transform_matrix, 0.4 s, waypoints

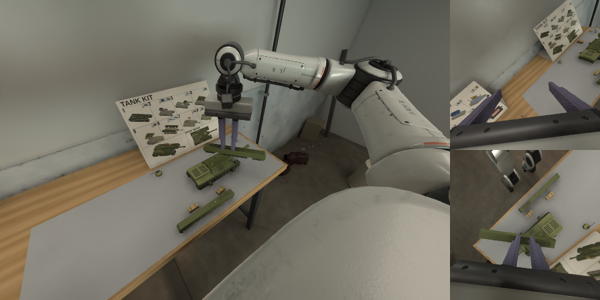R 451 -287 181, 0 0 -100, 75 66 0, 24. L 466 295 351, 71 -23 -66, -50 -83 -25, 128. Base. Camera 138 -49 512, 61 -43 -67, -58 -81 0
right matrix: -0.659 0.752 -0.003 0.451 0.752 0.659 0.001 -0.287 0.003 -0.001 -1.000 0.181; gripper: 0.024
left matrix: 0.491 -0.502 0.712 0.466 -0.512 -0.828 -0.230 0.295 0.705 -0.252 -0.663 0.351; gripper: 0.128
base: 0.000 0.000 0.000

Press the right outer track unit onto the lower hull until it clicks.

right matrix: -0.955 0.298 -0.002 0.452 0.298 0.955 0.007 -0.261 0.004 0.006 -1.000 0.149; gripper: 0.021
